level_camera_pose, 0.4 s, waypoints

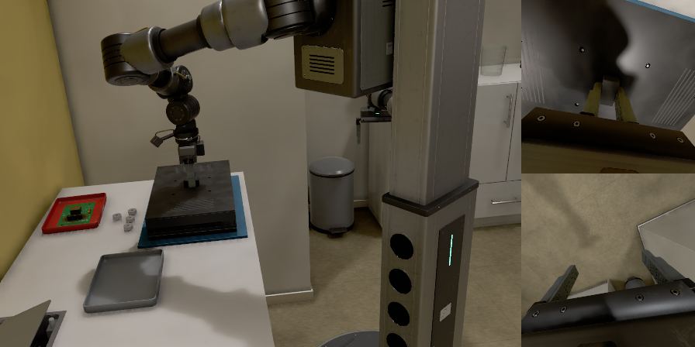R 385 620 1816, 0 100 0, -99 0 12, 110. L -230 556 1364, 0 100 0, -10 0 100, 23. Base. Camera 645, -2 37 93, 100 6 0
R596655704500600500401500512110 L442639591500600500490500600023 B500500500

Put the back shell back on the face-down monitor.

L443641591500600500490500600000
